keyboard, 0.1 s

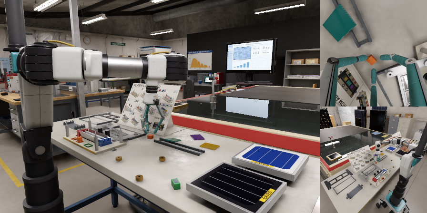R -60 329 1106, -7 100 3, -99 -8 14, 40, tips 0 -27 199, 23 13 199, -23 13 199. Base. Camera 374, 0 18 98, 100 2 0

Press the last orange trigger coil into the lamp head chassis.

> d1 r1 e6 j3
